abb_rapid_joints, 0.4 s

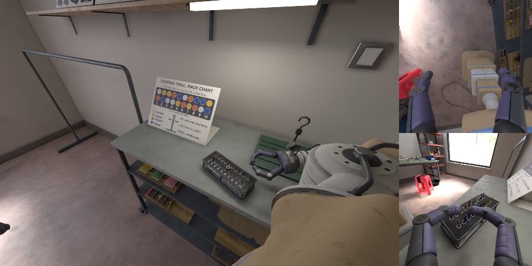R joints 83 131 -128 111 2 58 137, 205 -446 932, 73 65 -21, 67 -74 3, 14, tips 0 -15 130, 0 15 131. L joints 134 15 -111 89 -84 40 -112, 399 178 1058, 0 0 -100, 0 -100 0, 126, tips 0 75 146, 0 -74 147. Torso joints 448. Base. Head -45 36. Camera 85 -64 1333, 57 -57 -59, -71 -71 0
T_ROB_R: MoveAbsJ [82.9,130.6,-127.7,111.5,2.1,58.3,136.6], vmax, fine, tool0;
T_ROB_R: g_MoveTo 13.5;
T_ROB_R: Set_thumb [0.0,-15.3,130.4];
T_ROB_R: Set_index [0.0,14.8,131.0];
T_ROB_L: MoveAbsJ [134.1,15.5,-110.8,88.8,-83.6,40.3,-111.9], vmax, fine, tool0;
T_ROB_L: g_MoveTo 126.1;
T_ROB_L: Set_thumb [0.0,74.5,146.0];
T_ROB_L: Set_index [0.0,-74.0,146.6];
Set_torso [447.8];
Set_base [0.0,0.0,0.0];
Set_head [-45.0,36.1];

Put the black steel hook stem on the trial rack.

T_ROB_R: MoveAbsJ [81.3,132.3,-124.9,111.8,1.7,60.2,137.9], vmax, fine, tool0;
T_ROB_R: g_MoveTo 14.1;
T_ROB_R: Set_thumb [0.0,-15.9,130.4];
T_ROB_R: Set_index [0.0,14.9,130.9];
T_ROB_L: MoveAbsJ [134.1,15.4,-110.8,88.7,-83.6,40.3,-111.9], vmax, fine, tool0;
Set_base [0.0,-0.2,0.0];
